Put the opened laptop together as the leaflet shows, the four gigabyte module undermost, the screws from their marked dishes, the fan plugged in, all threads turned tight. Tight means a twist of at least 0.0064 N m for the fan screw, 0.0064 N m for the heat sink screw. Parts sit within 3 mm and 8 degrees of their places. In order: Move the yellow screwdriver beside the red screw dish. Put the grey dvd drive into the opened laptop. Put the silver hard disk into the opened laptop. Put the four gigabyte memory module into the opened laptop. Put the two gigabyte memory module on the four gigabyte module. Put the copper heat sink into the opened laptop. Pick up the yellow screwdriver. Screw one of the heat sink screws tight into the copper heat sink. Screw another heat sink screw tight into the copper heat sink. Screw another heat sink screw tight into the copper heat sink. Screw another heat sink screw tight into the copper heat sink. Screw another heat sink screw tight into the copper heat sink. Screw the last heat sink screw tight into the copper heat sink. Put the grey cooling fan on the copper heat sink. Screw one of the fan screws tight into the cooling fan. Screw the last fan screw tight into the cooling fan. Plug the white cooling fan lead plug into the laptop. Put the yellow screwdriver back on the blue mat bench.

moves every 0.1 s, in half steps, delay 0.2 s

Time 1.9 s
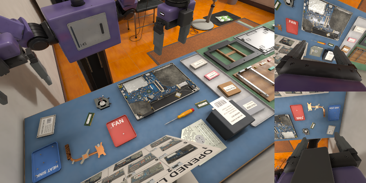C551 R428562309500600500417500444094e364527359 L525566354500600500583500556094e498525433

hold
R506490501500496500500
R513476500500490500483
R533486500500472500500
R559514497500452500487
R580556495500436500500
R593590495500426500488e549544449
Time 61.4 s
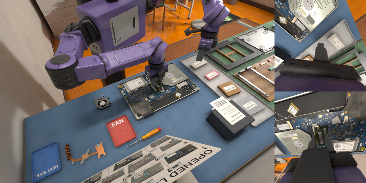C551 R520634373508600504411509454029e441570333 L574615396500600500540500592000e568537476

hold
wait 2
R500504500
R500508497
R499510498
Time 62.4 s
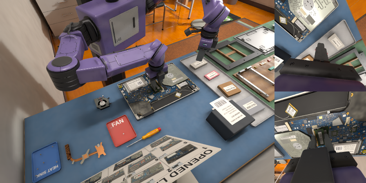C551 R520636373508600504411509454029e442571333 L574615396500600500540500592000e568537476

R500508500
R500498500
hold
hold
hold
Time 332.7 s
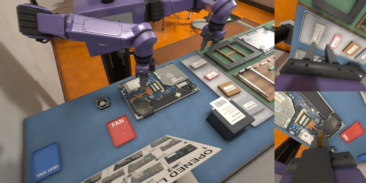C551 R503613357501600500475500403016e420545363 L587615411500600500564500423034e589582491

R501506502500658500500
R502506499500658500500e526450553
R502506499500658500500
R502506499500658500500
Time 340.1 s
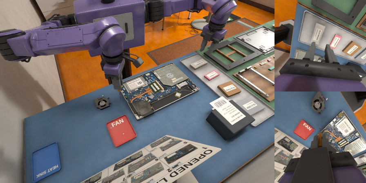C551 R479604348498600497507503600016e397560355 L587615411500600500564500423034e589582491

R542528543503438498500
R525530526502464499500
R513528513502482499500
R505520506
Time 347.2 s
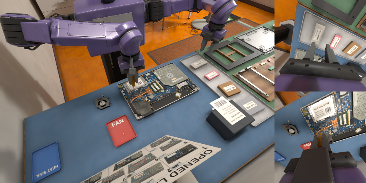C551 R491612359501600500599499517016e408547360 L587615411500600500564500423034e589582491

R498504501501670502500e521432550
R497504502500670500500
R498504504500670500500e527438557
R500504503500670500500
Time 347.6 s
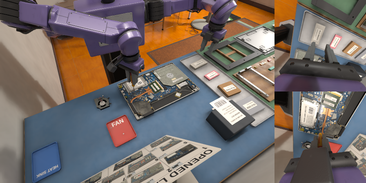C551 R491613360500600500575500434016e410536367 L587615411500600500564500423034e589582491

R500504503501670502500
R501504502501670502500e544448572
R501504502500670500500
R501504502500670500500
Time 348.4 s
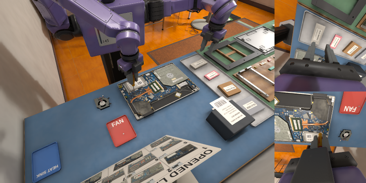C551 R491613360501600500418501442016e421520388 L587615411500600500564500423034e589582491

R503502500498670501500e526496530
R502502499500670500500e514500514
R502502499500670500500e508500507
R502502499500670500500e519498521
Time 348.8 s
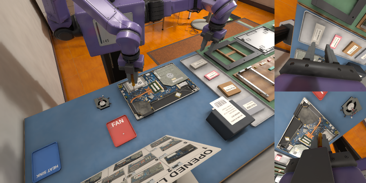C551 R491613360500600500404500528016e428517397 L587615411500600500564500423034e589582491

R502502499500662500500
R502502499500620500500
hold
hold
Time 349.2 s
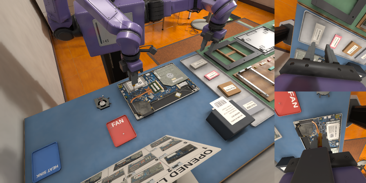C551 R491613360500600500462500592016e430517400 L587615411500600500564500423034e589582491

R500502500500510500500
hold
hold
hold
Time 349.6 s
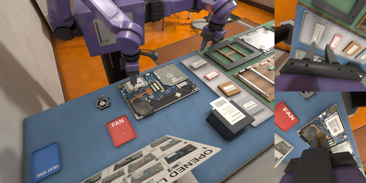C551 R492613360500600500491500600016e433517403 L587615411500600500564500423034e589582491

R498494501500450500500
R498486501500400500500e459500458
R498486501500356500500e445504436
R498488501500340500500e441512425
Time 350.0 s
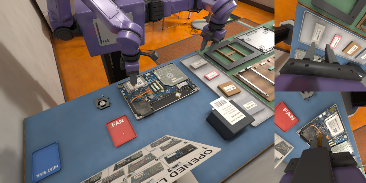C551 R492613360500600500488500599016e432517403 L587615411500600500564500423034e589582491

R498494501500334500500e443520421
R497498500500332500500
R497500500502332499500
R497500500502332499500e451542422
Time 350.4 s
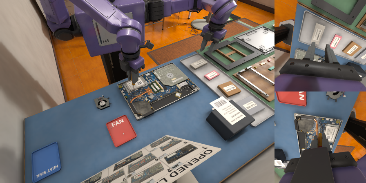C551 R491611360500600500421500562016e424518393 L587615411500600500564500423034e589582491

R497500500500332500500
R497500500500332500500e458554424
R498500497500332500500
R498500497500332500500e464564429
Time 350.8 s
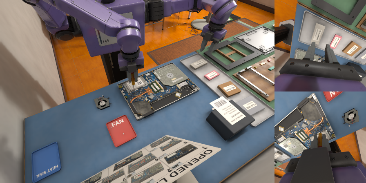C551 R491611361500600500403500477016e416523381 L587615411500600500564500423034e589582491

R499500496500332500500
R499500496500332500500e474570441
R500498497500332500500
R499498496500332500500e483572450
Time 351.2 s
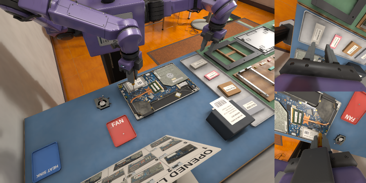C551 R491611360500600500457500410016e411533370 L587615411500600500564500423034e589582491

R500500497500330500500
R500500497500330500500e489572457
R502500499500330500500
R502500499500332500500e497574467
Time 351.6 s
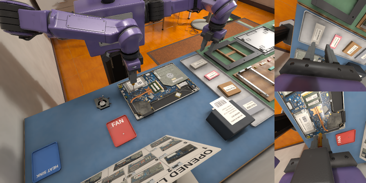C551 R491611360500600500543500410016e408543362 L587615411500600500564500423034e589582491

R502500499500332500500
R502500499500332500500e505574473
R502500499500330500500
R503500500500330500500e510574480
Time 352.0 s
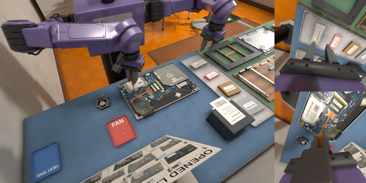C551 R491611360500600500597500478016e407554357 L587615411500600500564500423034e589582491

R501500502500330500500
R502502503500332500500e514576486
R501504502500332500500
R501508502500340500500
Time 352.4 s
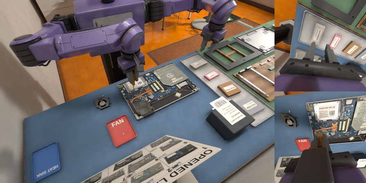C551 R491611359500600500578500562016e408565354 L587615411500600500564500423034e589582491

R501512502500380500500
R501516502500436500500
R500512500500516500500e500506500
R499508498500582500500e493478501
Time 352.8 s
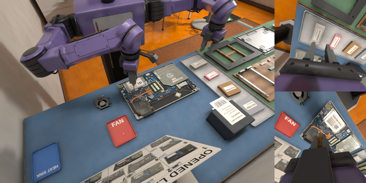C551 R491611360500600500506500600016e410575352 L587615411500600500564500423034e589582491

R499504498500628500500e490458503
R498504497500650500500
R499504498500658500500
R498504497500660500500e489434511
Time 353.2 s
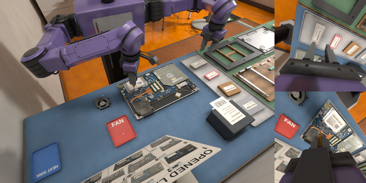C551 R492613360500600500527500596016e410574352 L587615411500600500564500423034e589582491

R497504500500660500500
R497504500500660500500e492438516
R497504500500660500500
R497504500500662500500e496436521
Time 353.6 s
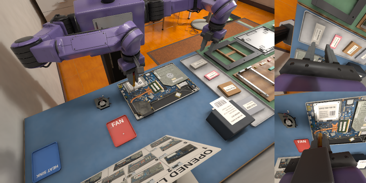C551 R491613360500600500589500545016e408564354 L587615411500600500564500423034e589582491

R497504500501662502500
R497504500501662502500e503436526
R498504501501660502500
R498504501500660500500e506436533
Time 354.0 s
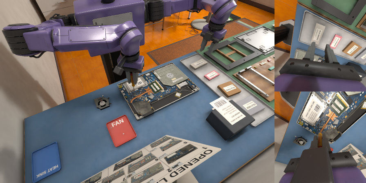C551 R491613360500600500593500463016e407554357 L587615411500600500564500423034e589582491

R497504502500660500500
R500504503500660500500e512438541
R500504503500660500500
R500504503501660502500e523438548
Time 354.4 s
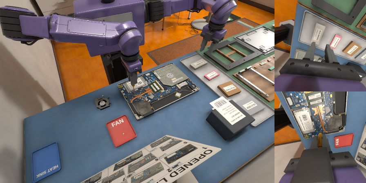C551 R491613360500600500534500406016e408544362 L587615411500600500564500423034e589582491

R501504502500662500500
R501504502500662500500e529442556
R501504502500662500500
R501504502500660500500
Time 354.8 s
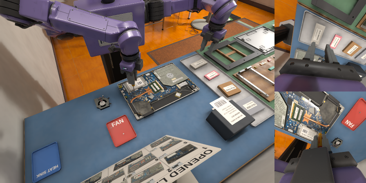C551 R491613360500600500452500412016e411534369 L587615411500600500564500423034e589582491

R503504500500660500500e539450566
R502504499500660500500
R502504499500660500500
R502504499500660500500e550466573
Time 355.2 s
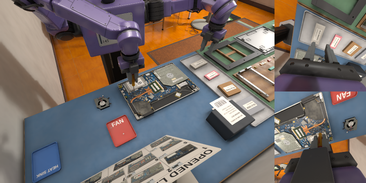C551 R491613360500600500403500478016e416525379 L587615411500600500564500423034e589582491

R502504499500660500500
R502504499500662500500
R502504499500662500500e555482574
R500504497498654501500
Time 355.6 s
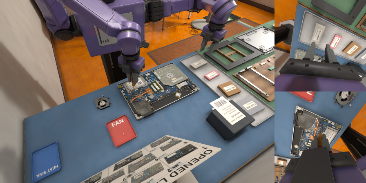C551 R491613360500600500418500558016e423519390 L587615411500600500564500423034e589582491

R502504499498614501500
hold
hold
R499504498500510500500
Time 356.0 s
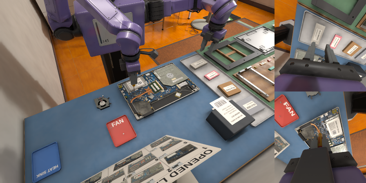C551 R492613360500600500485500599016e430517400 L587615411500600500564500423034e589582491

hold
hold
hold
R498494501500450500500
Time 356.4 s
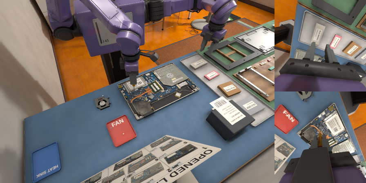C551 R492613360500600500498500600016e432517402 L587615411500600500564500423034e589582491

R500486503500400500500e459502458
R500486503500356500500e445508436
R498488501500338500500e441516425
R497494500500332500500e443524421
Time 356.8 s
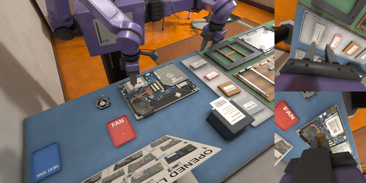C551 R491612360500600500480500598016e430517400 L587615411500600500564500423034e589582491

R497498500500332500500
R497500500500332500500
R497500500500332500500e451544422
R497498500500332500500
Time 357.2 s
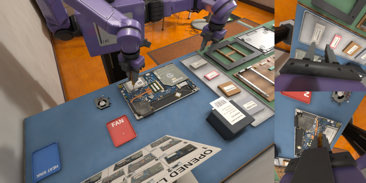C551 R491611360500600500412500548016e421520389 L587615411500600500564500423034e589582491

R497498500500332500500
R498500497500332500500e464560429
R499500498500330500500
R498500497500330500500e471570434
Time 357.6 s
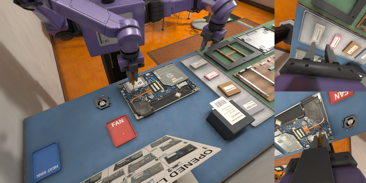C551 R491611360500600500408500462016e414526377 L587615411500600500564500423034e589582491

R499500496500330500500
R499500496500332500500e481572446
R500500497500332500500
R500500497500332500500e488572456
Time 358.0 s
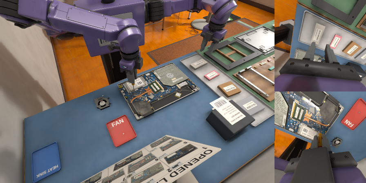C551 R491611360500600500473500404016e409536367 L587615411500600500564500423034e589582491

R500500497500330500500
R500500497500330500500e497574464
R502500499500330500500
R502500499500332500500e503574472
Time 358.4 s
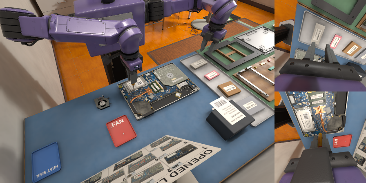C551 R491611360500600500558500419016e407547360 L587615411500600500564500423034e589582491

R503500500500332500500
R503500500500332500500e508572478
R503500500500330500500
R503500500500330500500e510574484
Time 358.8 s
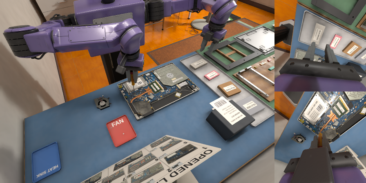C551 R491611359500600500600500494016e407558356 L587615411500600500564500423034e589582491

R501502502500330500500
R501504502500332500500e513576490
R501508502500340500500
R501512502500380500500
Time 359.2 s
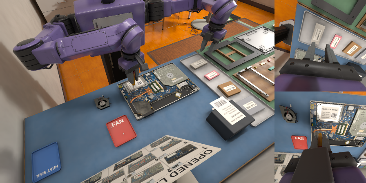C551 R491611360500600500566500575016e409568353 L587615411500600500564500423034e589582491

R500516500500438500500
R500512500500520500500e497504500
R499508498500588500500e490476500
R499504498500636500500e487452503
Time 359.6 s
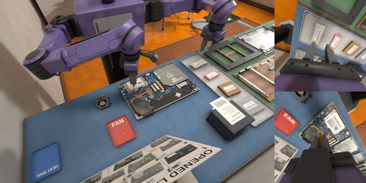C551 R492612360500600500502500600016e411578352 L587615411500600500564500423034e589583491

R499504498500658500500
R499504498500666500500e486432508
R497504500500670500500
R496504498500672500500e488432514
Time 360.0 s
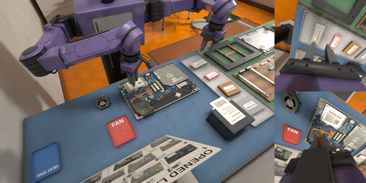C551 R491613360500600500553500585016e409572352 L587615411500600500564500423034e589582491

R497504500500672500500
R497504500501672502500e495434519
R497504500501672502500
R497504500501672502500e500432526
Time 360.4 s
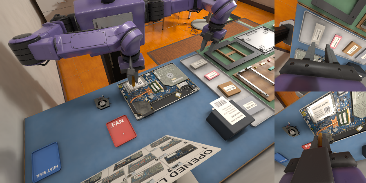C551 R491613360500600500599500511016e407561354 L587615411500600500564500423034e589582491

R497504502500672500500
R497504502500670500500e506432533
R497504502500670500500
R500504503501670502500e514434540
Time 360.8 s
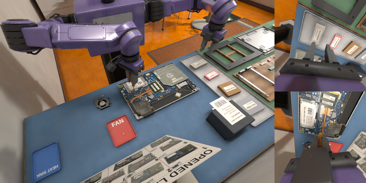C551 R491613360500600500570500429016e407551358 L587615411500600500564500423034e589582491

R500504503501670502500
R501504502501670502500e523434548
R501504502500670500500
R501504502500672500500e530438558
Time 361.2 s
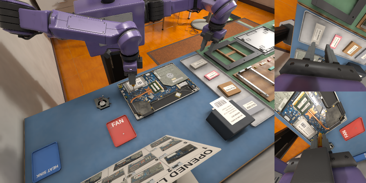C551 R491613360500600500489500401016e409540364 L587615411500600500564500423034e589582491

R501504502500672500500
R501504502500672500500
R503504500500670500500e543446571
R502504499500670500500
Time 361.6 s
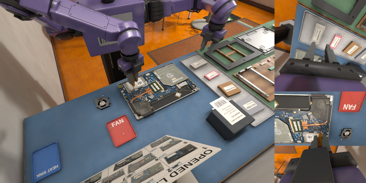C551 R491613360500600500415500447016e413530373 L587615411500600500564500423034e589582491

R502504499500670500500e550460573
R502504499500670500500
R502504499500670500500e555470579
R502504499500670500500
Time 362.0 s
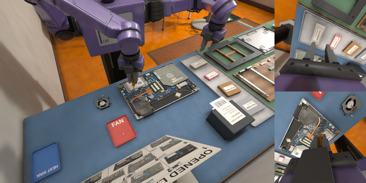C551 R491613360500600500406500533016e419522384 L587615411500600500564500423034e589582491

R502504499500664500500e555484574
R502504499500622500500
hold
R500504500
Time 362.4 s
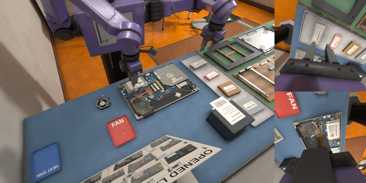C551 R491613360500600500466500594016e427517396 L587615411500600500564500423034e589582491

R500504500500510500500
hold
hold
R500494500500450500500
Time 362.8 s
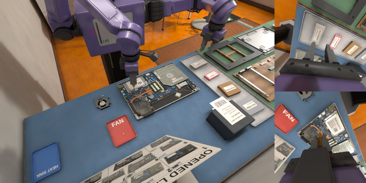C551 R491613360500600500497500600016e430517400 L587615411500600500564500423034e589582491

R498486501500400500500
R498484501500356500500e448510437
R498488501500340500500e443518425
R498494501500334500500e444528419
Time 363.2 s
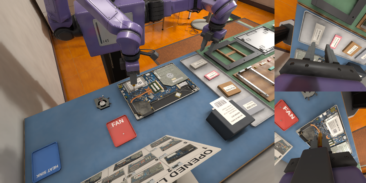C551 R492612360500600500479500598016e428517398 L587615411500600500564500423034e589582491

R498498501500332500500
R497500500500332500500e451542422
R497500500500332500500
R497500500500332500500e458554424
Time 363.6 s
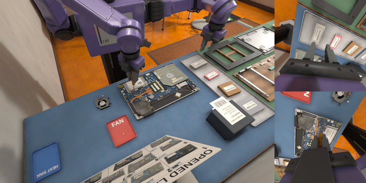C551 R491611360500600500412500548016e420520387 L587615411500600500564500423034e589582491

R497500500500332500500
R498500497500332500500e466564430
R498500497500330500500
R498500497500330500500e473570440
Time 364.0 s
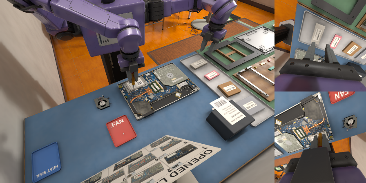C551 R491611361500600500408500462016e413528375 L587615411500600500564500423034e589582491

R499500496500330500500
R499500496500332500500e483572450
R500500497500332500500
R500500497500332500500e491572459
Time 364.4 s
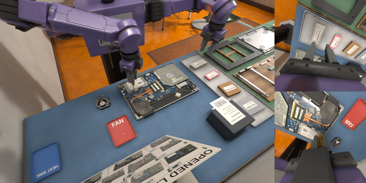C551 R491611360500600500473500404016e409538366 L587615411500600500564500423034e589582491

R500500497500332500500
R500500497500330500500e497574467
R502500499500330500500
R502500499500330500500e502574473
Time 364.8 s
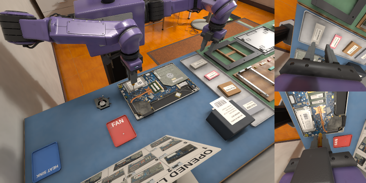C551 R491611360500600500558500418016e407549359 L587615411500600500564500423034e589582491

R503500500500332500500
R503500500500332500500e510572480
R503500500500332500500
R503500500500330500500e512576486
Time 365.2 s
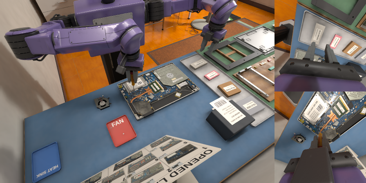C551 R491611360500600500600500495016e407559355 L587615411500600500564500423034e589582491

R501500502500330500500
R501504502502330499500e517578492
R501508502500340500500
R501514502500380500500
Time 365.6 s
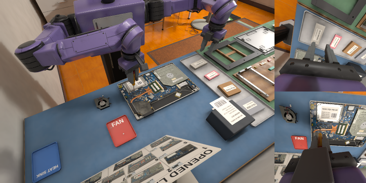C551 R491611360500600500567500575016e409570353 L587615411500600500564500423034e589582491

R500516500500438500500
R500512500500520500500e497506500
R499506498500588500500e490472500
R499504498500636500500
